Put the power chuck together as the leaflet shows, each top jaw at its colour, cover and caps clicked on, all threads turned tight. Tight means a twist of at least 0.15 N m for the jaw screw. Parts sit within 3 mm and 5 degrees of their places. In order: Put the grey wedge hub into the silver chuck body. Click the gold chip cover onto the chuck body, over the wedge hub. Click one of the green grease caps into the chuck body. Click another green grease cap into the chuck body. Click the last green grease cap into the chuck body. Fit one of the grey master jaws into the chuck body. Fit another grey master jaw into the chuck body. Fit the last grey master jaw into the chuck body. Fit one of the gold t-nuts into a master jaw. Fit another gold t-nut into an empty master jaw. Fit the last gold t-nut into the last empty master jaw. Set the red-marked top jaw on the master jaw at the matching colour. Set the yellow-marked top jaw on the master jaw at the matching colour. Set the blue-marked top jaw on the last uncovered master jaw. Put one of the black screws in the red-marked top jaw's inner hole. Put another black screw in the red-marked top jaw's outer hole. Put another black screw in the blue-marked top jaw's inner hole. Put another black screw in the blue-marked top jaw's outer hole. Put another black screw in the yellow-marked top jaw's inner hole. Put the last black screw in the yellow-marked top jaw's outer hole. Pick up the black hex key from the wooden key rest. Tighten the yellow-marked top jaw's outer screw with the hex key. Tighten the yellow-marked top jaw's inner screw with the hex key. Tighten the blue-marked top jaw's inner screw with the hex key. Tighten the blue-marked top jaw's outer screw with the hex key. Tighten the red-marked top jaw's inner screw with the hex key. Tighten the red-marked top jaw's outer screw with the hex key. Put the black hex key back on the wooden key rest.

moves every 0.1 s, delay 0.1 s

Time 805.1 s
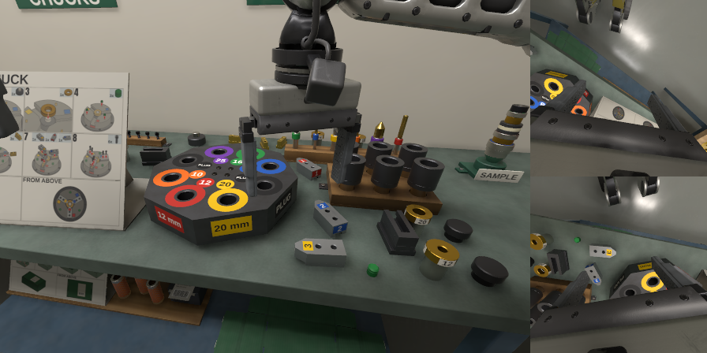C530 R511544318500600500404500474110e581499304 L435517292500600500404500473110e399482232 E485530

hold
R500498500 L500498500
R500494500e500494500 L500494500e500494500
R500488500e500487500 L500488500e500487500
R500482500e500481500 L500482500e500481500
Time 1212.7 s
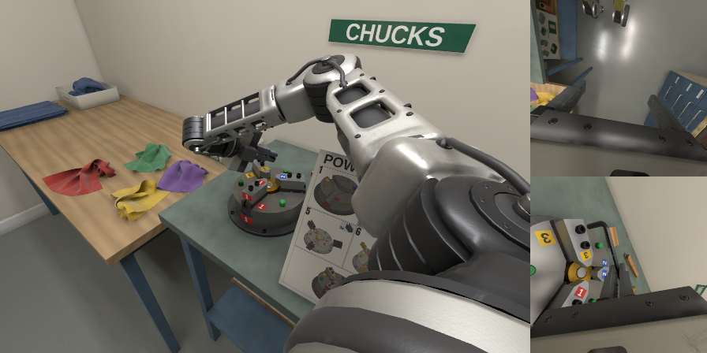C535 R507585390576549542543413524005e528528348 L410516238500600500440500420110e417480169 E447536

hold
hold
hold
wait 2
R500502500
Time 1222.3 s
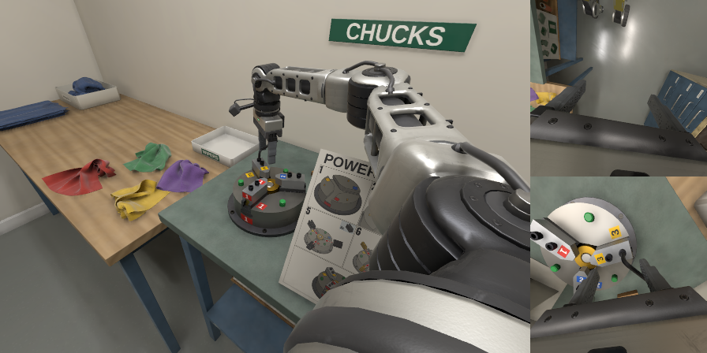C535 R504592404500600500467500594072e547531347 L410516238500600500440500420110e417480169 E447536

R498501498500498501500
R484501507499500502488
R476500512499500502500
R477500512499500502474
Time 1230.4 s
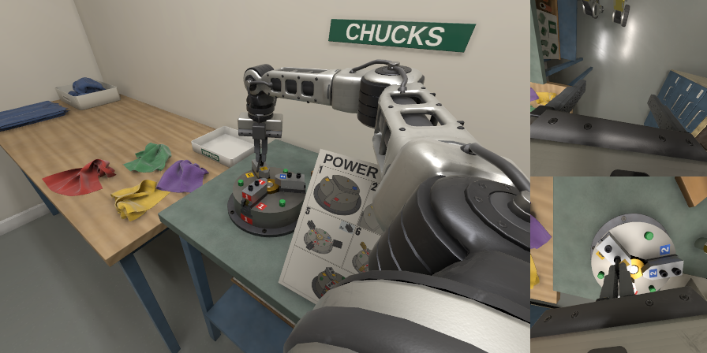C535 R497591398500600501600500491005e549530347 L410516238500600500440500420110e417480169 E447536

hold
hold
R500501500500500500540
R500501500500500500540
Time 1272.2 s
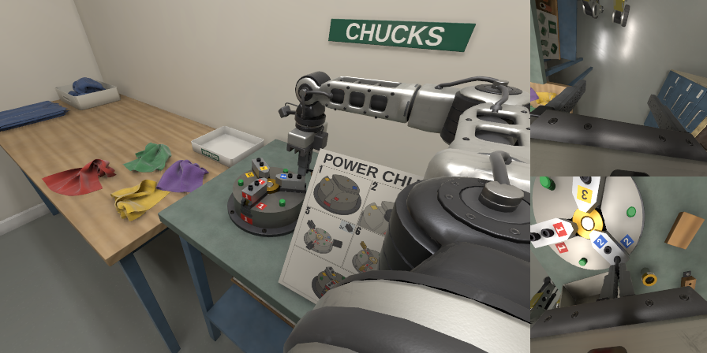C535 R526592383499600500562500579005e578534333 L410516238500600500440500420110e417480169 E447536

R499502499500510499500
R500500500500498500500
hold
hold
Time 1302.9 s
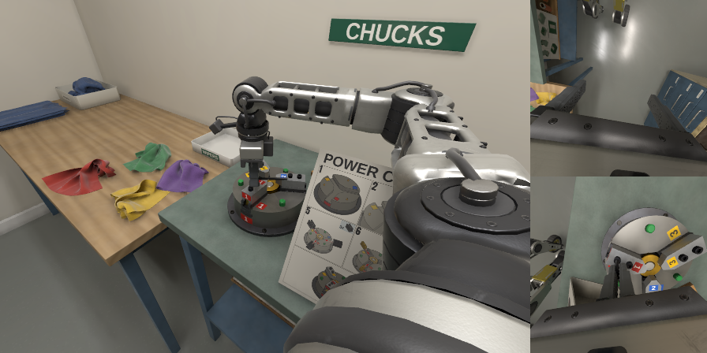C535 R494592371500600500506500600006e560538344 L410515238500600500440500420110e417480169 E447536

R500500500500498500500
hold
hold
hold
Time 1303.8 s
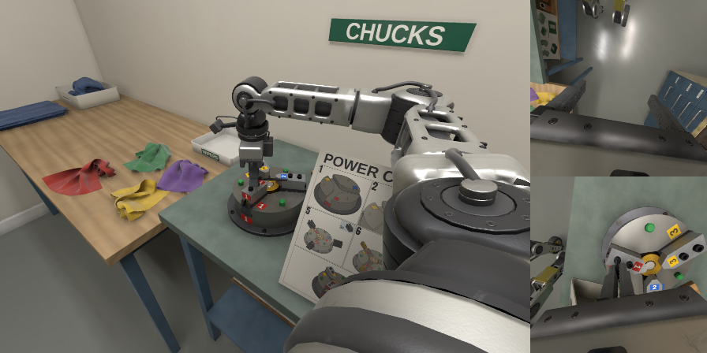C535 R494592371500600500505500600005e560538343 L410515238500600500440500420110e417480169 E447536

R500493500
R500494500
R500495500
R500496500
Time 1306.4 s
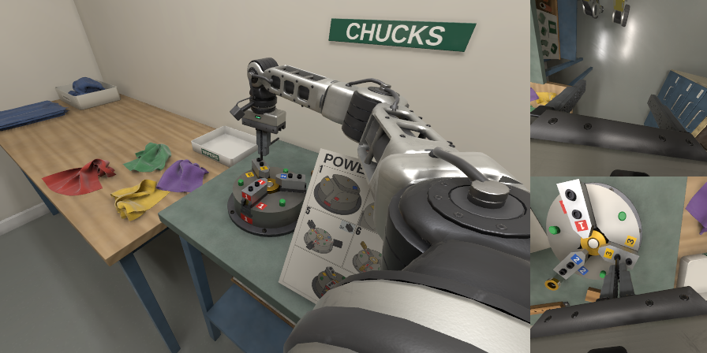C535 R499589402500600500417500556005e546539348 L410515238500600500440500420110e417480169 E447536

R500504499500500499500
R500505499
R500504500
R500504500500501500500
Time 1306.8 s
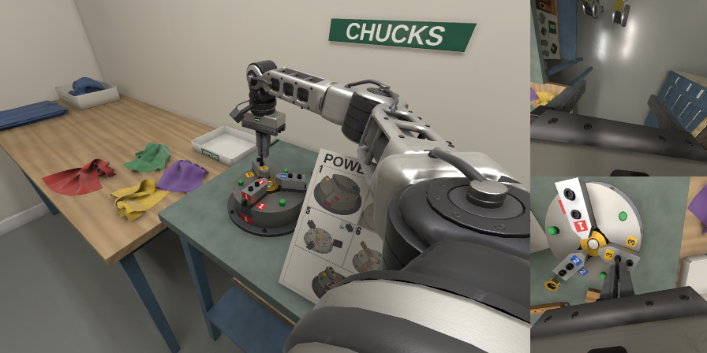C535 R499590402501600500417501556005e546539348 L410515238500600500440500420110e417480169 E447536

R500503500500502500500
R500502500500504500500
R500502499500506500500
R500501499500507500500
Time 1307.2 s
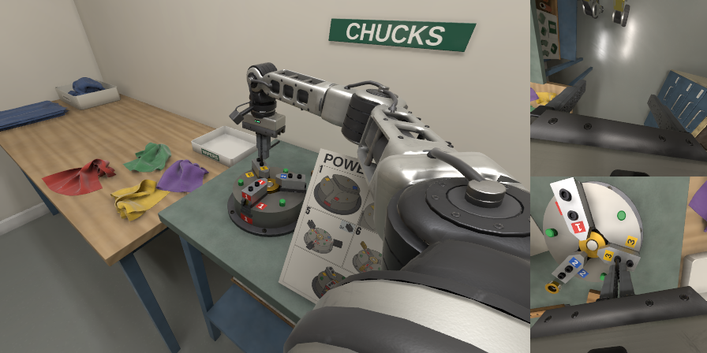C535 R499591402501600500420501559005e546539348 L410515238500600500440500420110e417480169 E447536

R501500499500507500500
hold
R500500500500499500500
R500502500500497500500
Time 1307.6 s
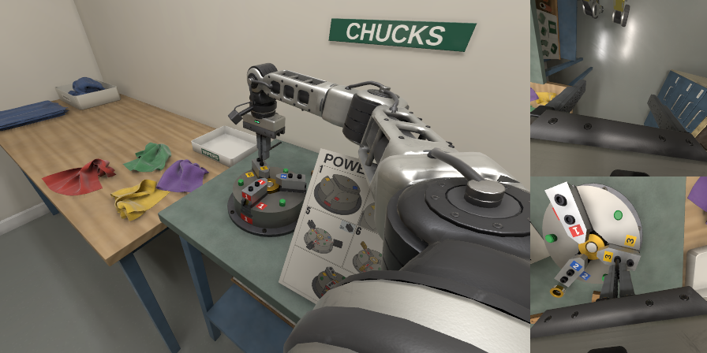C535 R500592402501600500424500564005e546539347 L410515238500600500440500420110e417480169 E447536

R500503500500496500500
hold
R500501500499500500500
hold
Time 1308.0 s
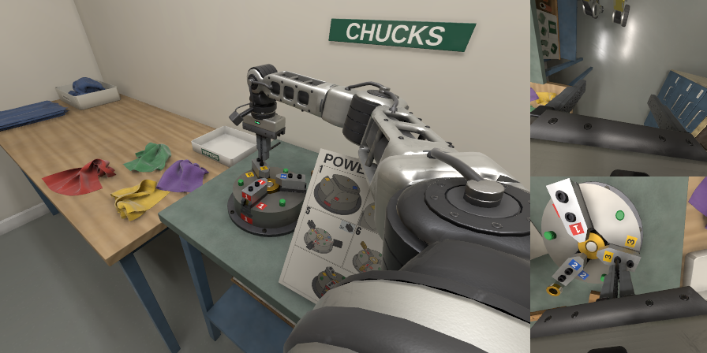C535 R499592402501600500421500562005e546540348 L410515238500600500440500420110e417480169 E447536

R500501500500501500500
hold
hold
hold
R500502500500500500513
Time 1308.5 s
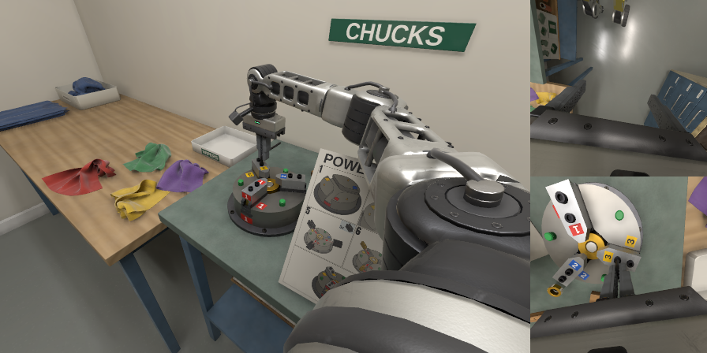C535 R499592402501600500422500562005e546540348 L410515238500600500440500420110e417480169 E447536

hold
hold
hold
R501499501
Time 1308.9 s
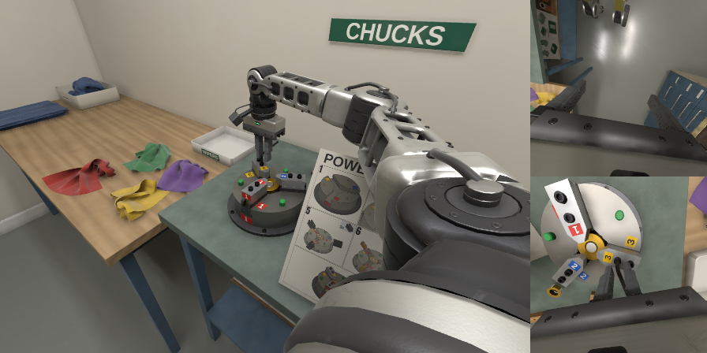C535 R499593402501600500422501562018e546540347 L410515238500600500440500420110e417480169 E447536

R505497505499500501500
R508496510499500504500
R509497514503500510500
R510498515510501516500
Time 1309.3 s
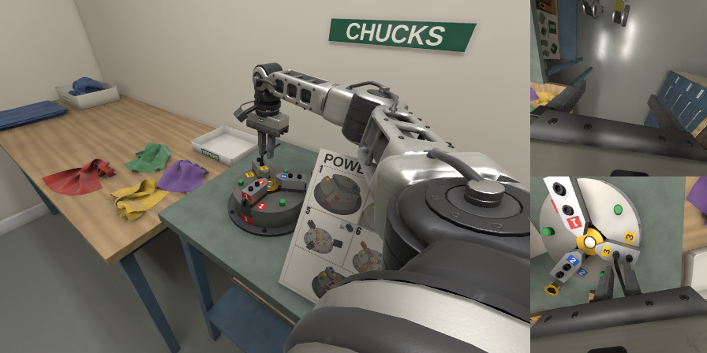C535 R502591405496600499422497562018e546540347 L410515238500600500440500420110e417480169 E447536

R508499513515501520500
R506499510517501522500
R504499510518501523500
R504499510518501523500
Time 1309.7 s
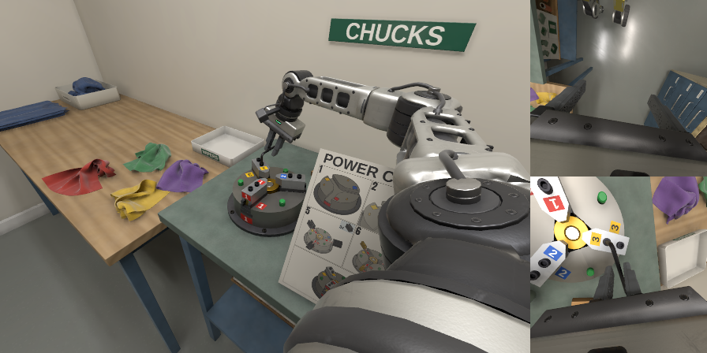C535 R505591410468592521429462559018e563538342 L410515238500600500440500420110e417480169 E447536

R504499509518501523500
R504498509518501522500
R504498508515501519500
R504498507513501516500
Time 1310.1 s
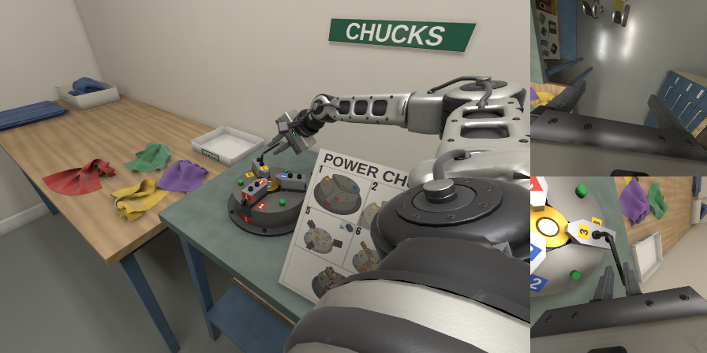C535 R506591414441569542448428545018e577533334 L410515238500600500440500420110e417480169 E447536

R503498507511501513500e507504494 Le500500500
R503498505508500510500
R501498503505500506500
R501501501
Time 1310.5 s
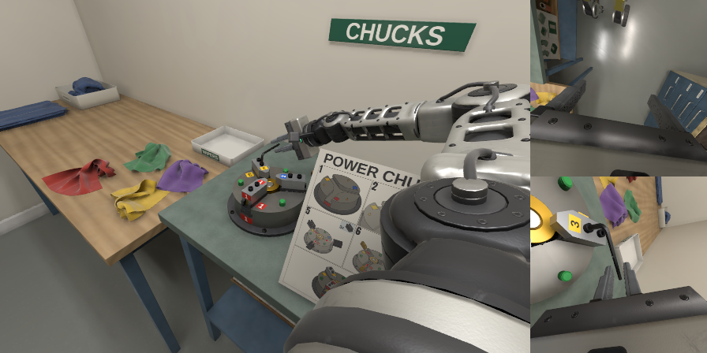C535 R508590417431551552462414534018e580534332 L410515238500600500440500420110e417480169 E447536

R500500500501500501482
hold
R500500500
hold
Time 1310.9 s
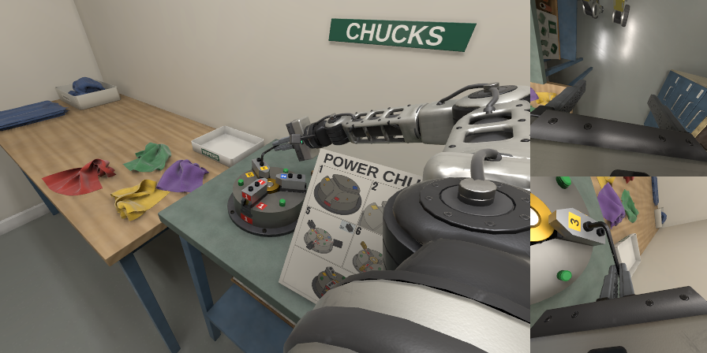C535 R508590417431550552463413533005e581534332 L410515238500600500440500420110e417480169 E447536

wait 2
R500499500501500499500
R499498499503500498500
R499498499504500497500
R500498499504500497500
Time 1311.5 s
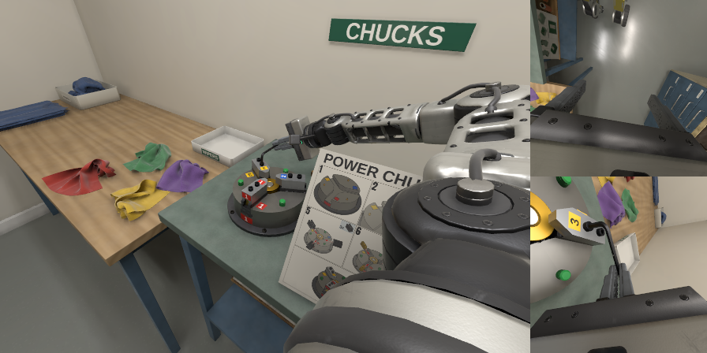C535 R508589416432549554462413531005e581534331 L410515238500600500440500420110e417480169 E447536

R500498500
R500498500501500499500
R500498500
R500497500
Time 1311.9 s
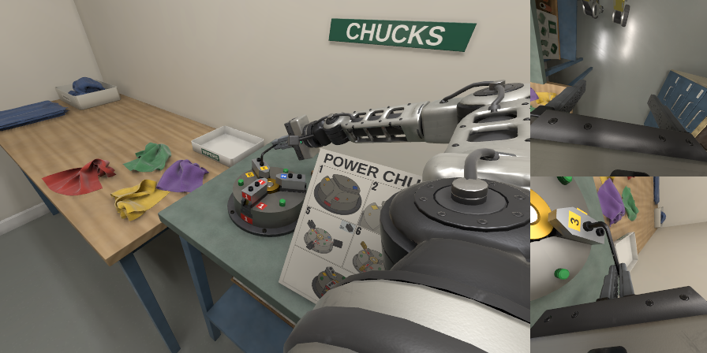C535 R508589416433549555459413528005e581533331 L410515238500600500440500420110e417480169 E447536

R500495500
R500495500
R500495500
R500494500
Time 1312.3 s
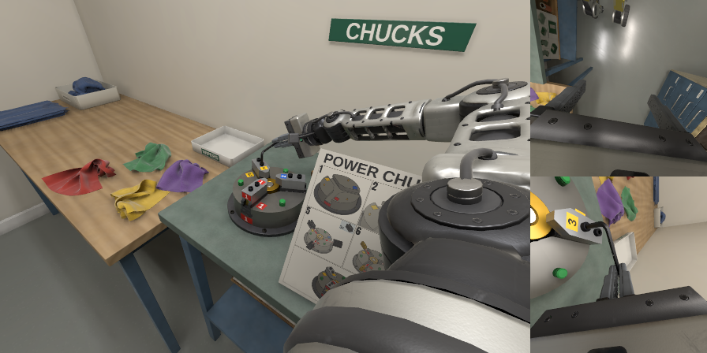C535 R508587416433549555459413528005e582532330 L410515238500600500440500420110e417480169 E447536

hold
hold
hold
R501490500498502501500
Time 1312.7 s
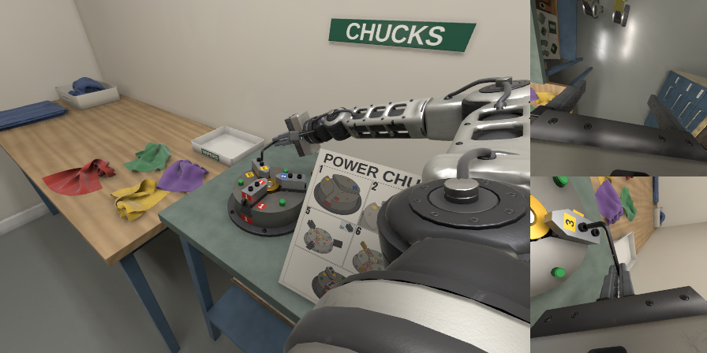C535 R508586416433549555459413528005e582532330 L410515238500600500440500420110e417480169 E447536

R502482500495504503500
R506490499487509508500
R510505498479515513500
R512514499474519515500
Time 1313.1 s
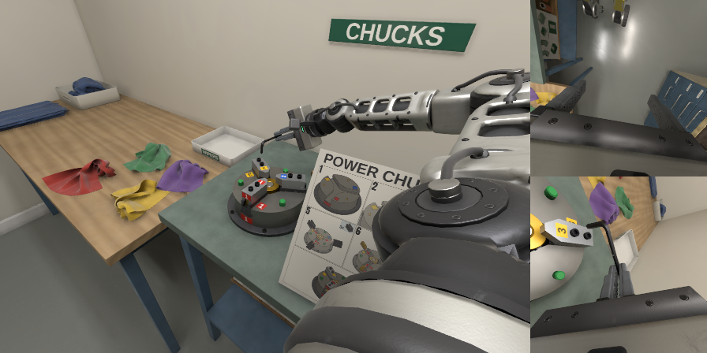C535 R510583416435552555474417549005e583529329 L410515238500600500440500420110e417480169 E447536

R512517499473520516500
R512517498473521516500
R513517498473522515500
R514515498473523515500
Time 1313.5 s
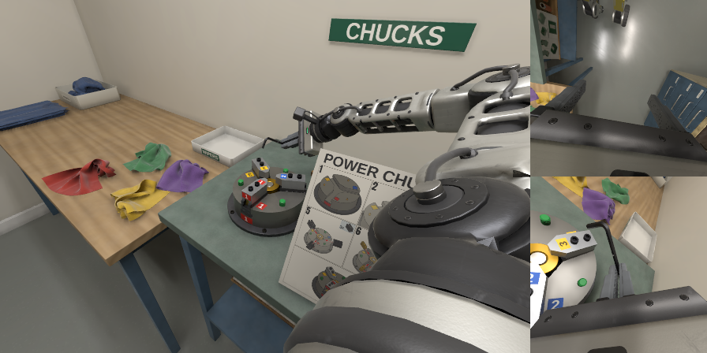C535 R515589415438558552506437578005e582528330 L410515238500600500440500420110e417480169 E447536

R513514498474524515500
R513513498474525514500
R513513498475525514500
R513512498475526514500
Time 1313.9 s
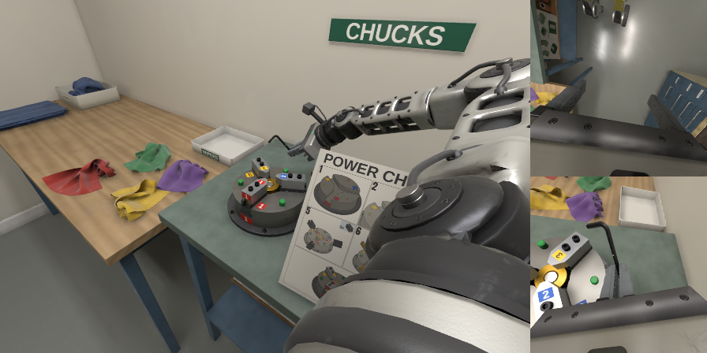C535 R521595415443566549546476585005e581526330 L410515238500600500440500420110e417480169 E447536

R513512497476527514500
R514512497476527514500
R514512498477527514500
R514512498477528513500
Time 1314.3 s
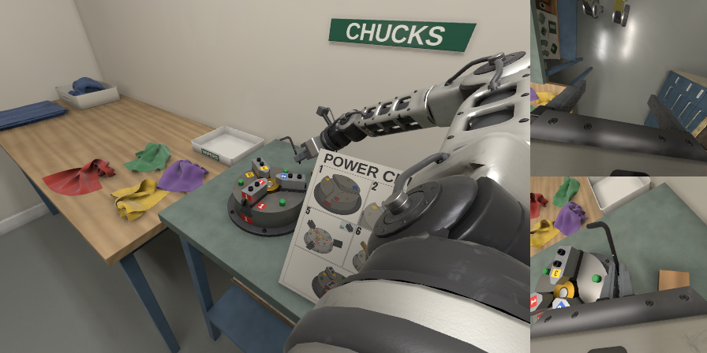C535 R526600414448572546577516562005e580524331 L410515238500600500440500420110e417480169 E447536

R513512497478529512500
R513511497478529512500e498499501
R514511497479530512500
R514510498479530511500
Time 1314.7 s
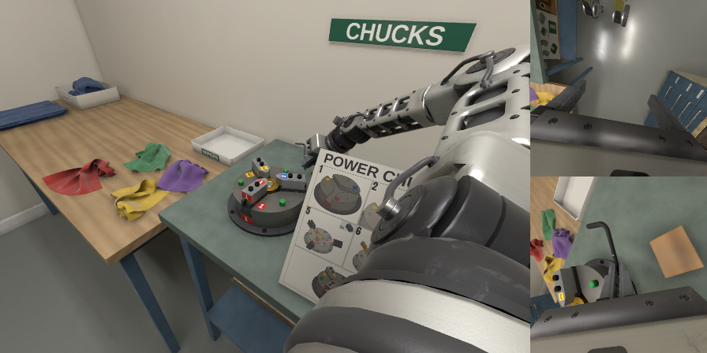C535 R533606412454578542588547509005e578523332 L410515238500600500440500420110e417480169 E447536

R514509498480531511500
R514508497481531511500
R514508497481531510500
R513510497482530509500
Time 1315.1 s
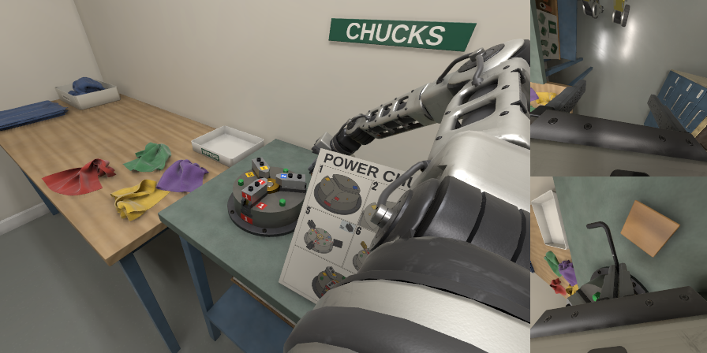C535 R538609411459582539575555462005e577522333 L410515238500600500440500420110e417480169 E447536

R511513497485527508500
R507517498491518505500
R503519499496508502500
R501513500
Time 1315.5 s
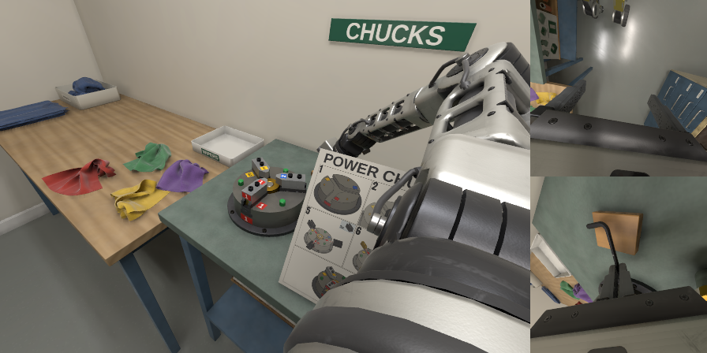C535 R542615410463586536552551431005e575523335 L410515238500600500440500420110e417480169 E447536

hold
R500499500500500500500
hold
R500501500
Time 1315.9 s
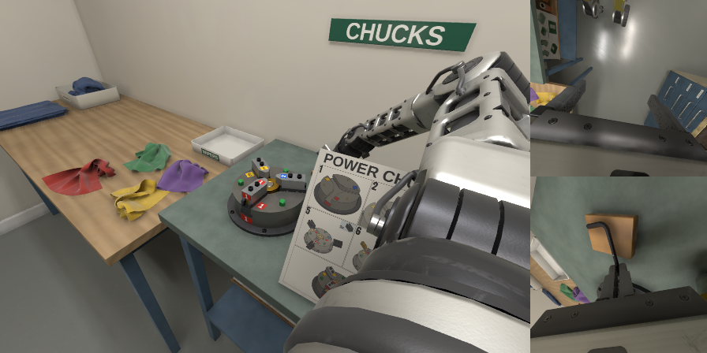C535 R542617410463586536551551431005e575525335 L410515238500600500440500420110e417480169 E447536

R500503500
R500506500
R500507500
R500507500500500500512
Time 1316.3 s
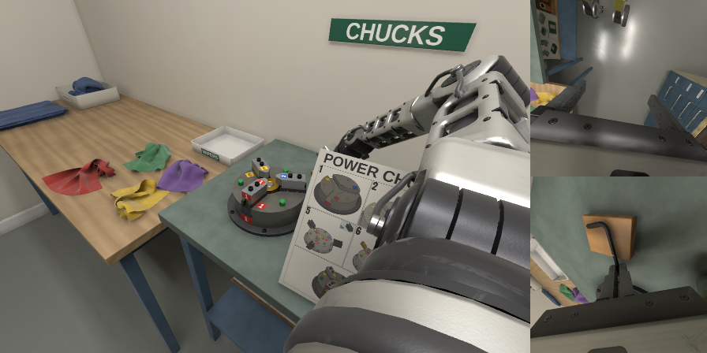C535 R542619410463586536551551431005e575527336 L410515238500600500440500420110e417480169 E447536

hold
R500503500
hold
hold
hold
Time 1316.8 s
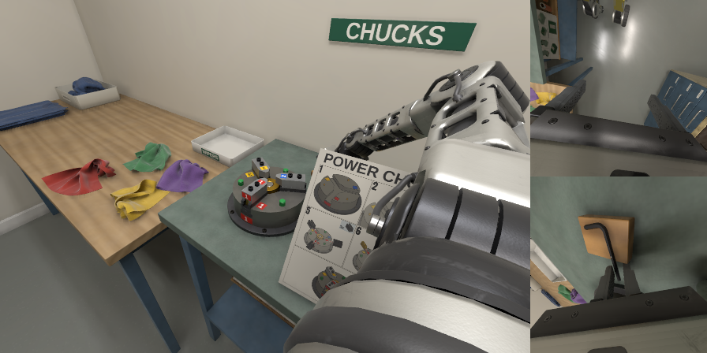C535 R542620410463586536551551431017e575528336 L410515238500600500440500420110e417480169 E447536

hold
R503491497
R507479493
R509464492
R507454493500500500530
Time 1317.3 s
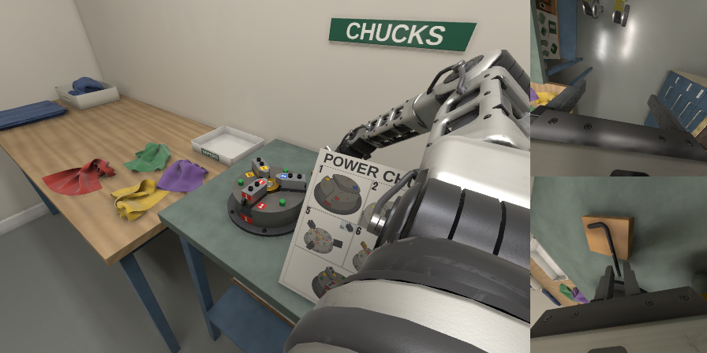C535 R544616409463586536551551431017e575523335 L410515238500600500440500420110e417480169 E447536

R504449496
R502451498499500500528
R501462499
R500475500
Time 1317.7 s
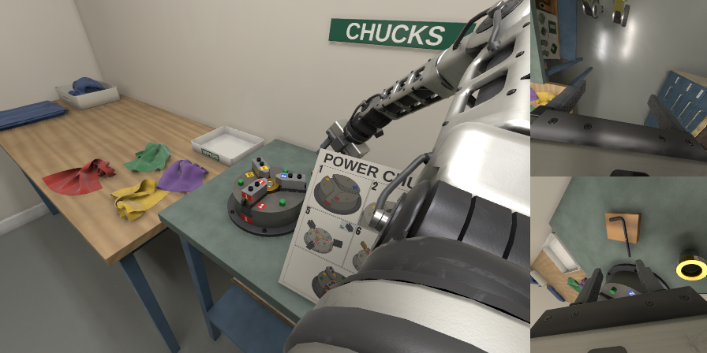C535 R546596407464586536551551430060e575506330 L410515238500600500440500420110e417480169 E447536

R500488500
hold
hold
hold
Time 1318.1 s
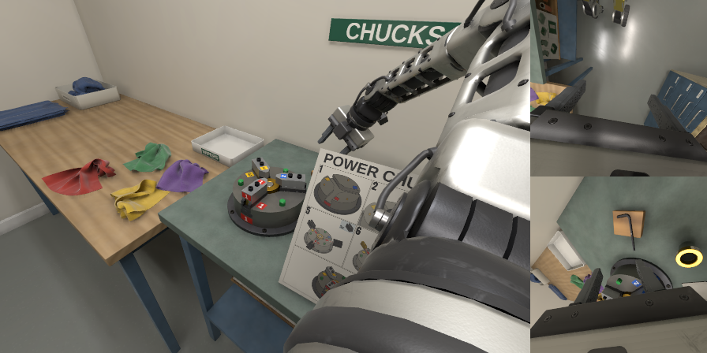C535 R546589407464586535551550430060e574502328 L410515238500600500440500420110e417480169 E447536

hold
hold
R500501500
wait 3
R501500500500500500471
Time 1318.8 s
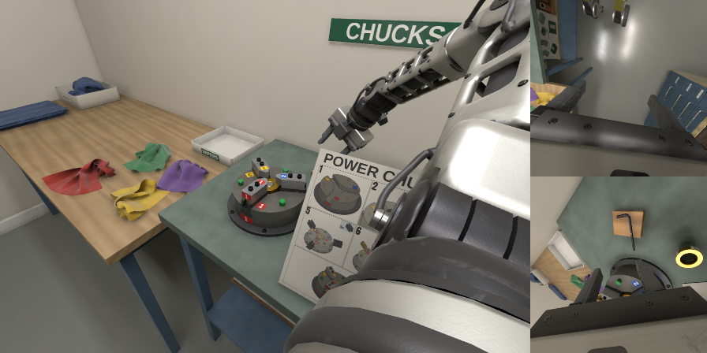C535 R546589407464586535551550430060e574502328 L410515238500600500440500420110e417480169 E447536

hold
R500500500
hold
hold
hold
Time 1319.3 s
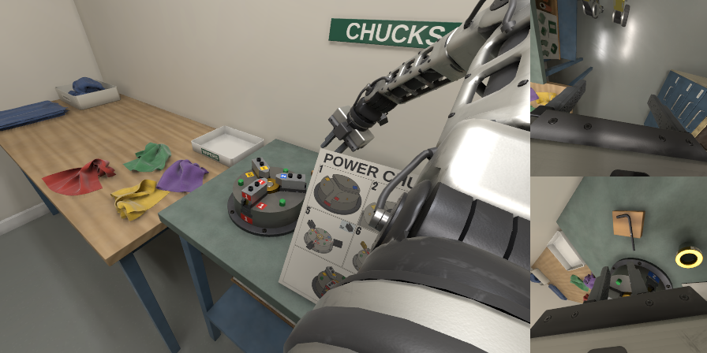C535 R546589407464586535551550430031e574502328 L410515238500600500440500420110e417480169 E447536

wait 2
B504500499
B513500498
B522500496
B521500496
B513500498
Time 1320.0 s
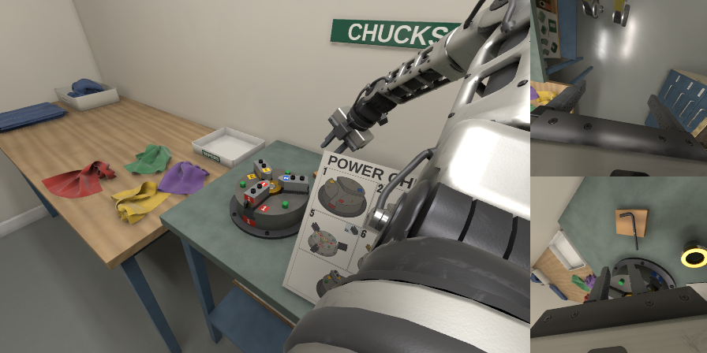C535 R546589407463586536551551430031e574502328 L410515238500600500440500420110e417480169 E447536

B511500501
B517500503
B521500503
R497501502500500500500 B515500502
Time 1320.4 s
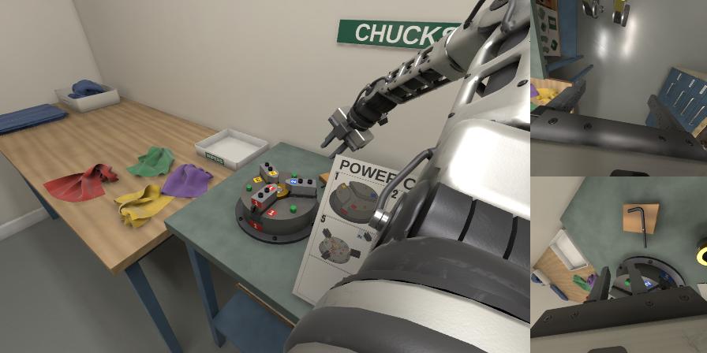C535 R546589407463586536551551430031e573502328 L410515238500600500440500420110e417480170 E447536

R500500500
hold
hold
hold
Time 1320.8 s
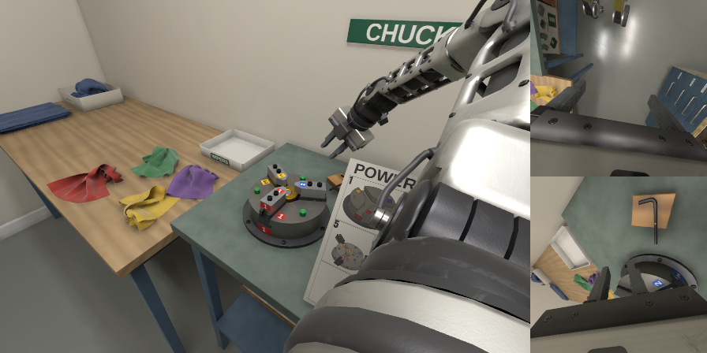C535 R546589407463586536551551430031e574502328 L410515238500600500440500420110e417480169 E447536

hold
hold
R505507499497500497500
R509517499492500492500
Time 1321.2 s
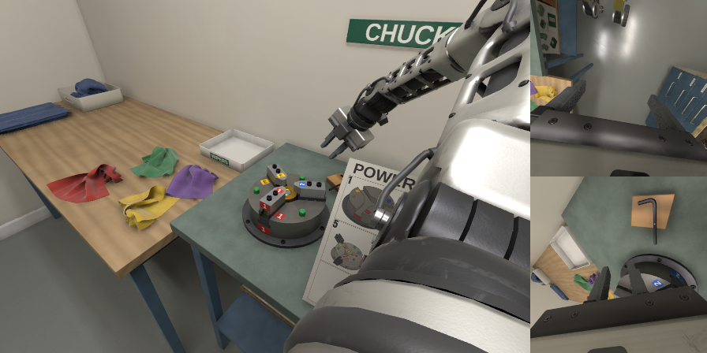C535 R546589407464586535551550430031e574503328 L410515238500600500440500420110e417480169 E447536

R514528498487501487500
R519536496484501484500
R521539495482501483500
R521535495483501483500e482534521
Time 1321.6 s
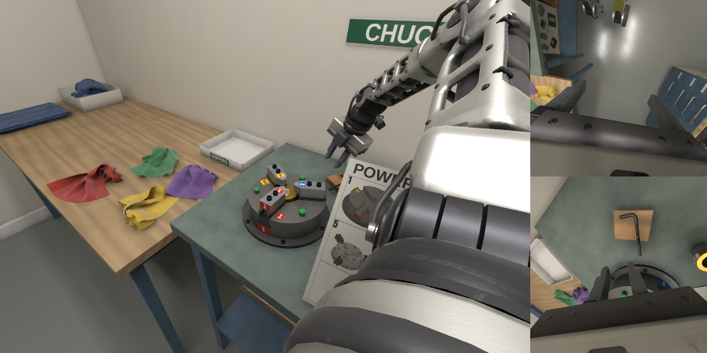C535 R552600406479596520557529423031e567507335 L410515238500600500440500420110e417480169 E447536

R517527496487501486500e488531515
R512517497492500491500
R506508498496500496500
hold
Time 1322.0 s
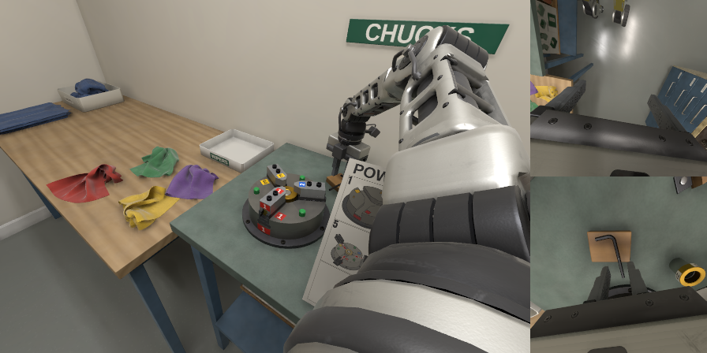C535 R559612404499600500560500420031e560520342 L410515238500600500440500420110e417480169 E447536

hold
hold
hold
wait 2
R499507501500500500490
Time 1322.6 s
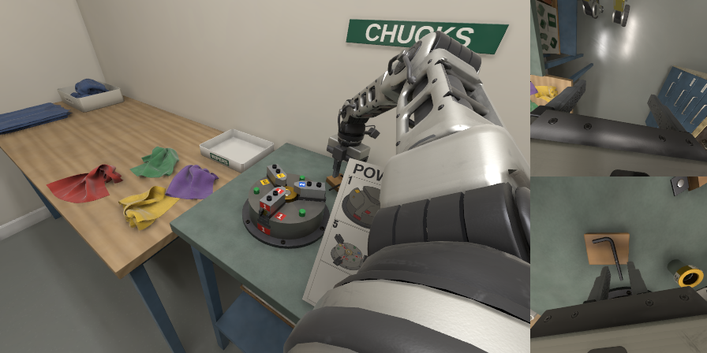C535 R559612404500600500559500420031e560520342 L410515238500600500440500420110e417480169 E447536

R498514501
R499516500
R499512501
R500507500
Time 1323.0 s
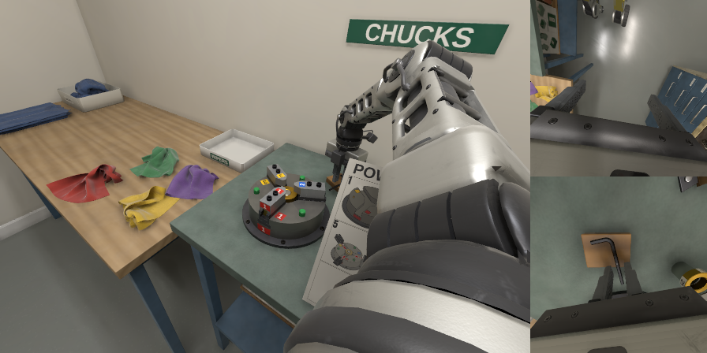C535 R558617404500600500560500420021e559524343 L410515238500600500440500420110e417480169 E447536

R500503500
hold
hold
R500499500500500500479
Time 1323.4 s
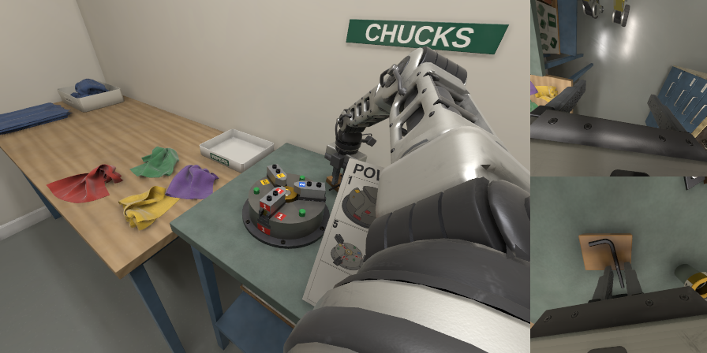C535 R558619404500600500560500420021e559525344 L410515238500600500440500420110e417480169 E447536

hold
R500500500
hold
hold
hold
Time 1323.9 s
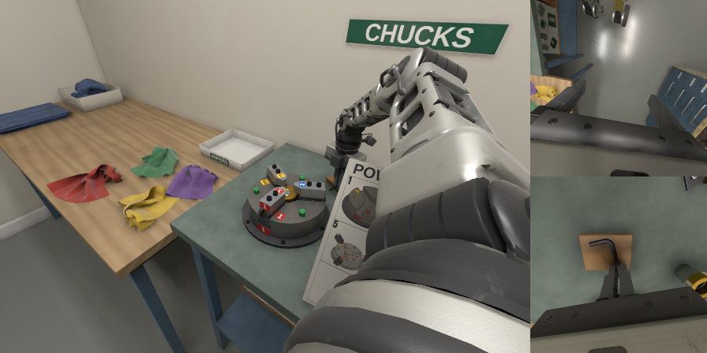C535 R558619404500600500560500420006e559525344 L410515238500600500440500420110e417480169 E447536

R500489500
R500480500500498500500
R503479500500488500500
R508485499500476499500
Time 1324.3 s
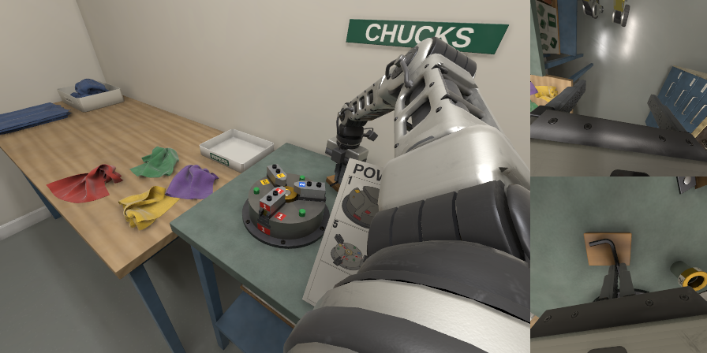C535 R558614404499600500562500422006e560522343 L410515238500600500440500420110e417480169 E447536

R511495499500468500500
R511503499500464500500
R512505499500462500500
R512503500500462500500
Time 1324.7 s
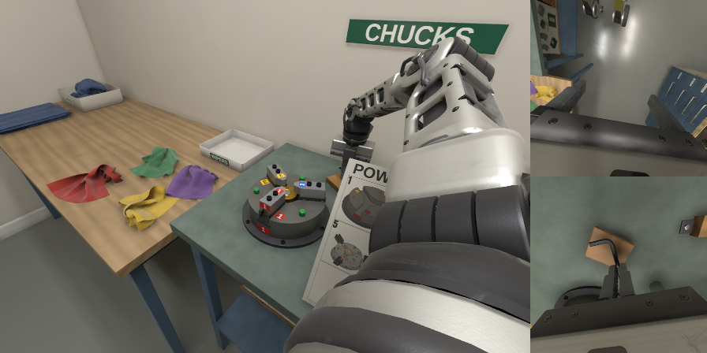C535 R564612404500600500594500466006e565523341 L410515238500600500440500420110e417480169 E447536

R512501500500462500500
R512499499500462500500
R511498499500464500500
R509499499500468500500
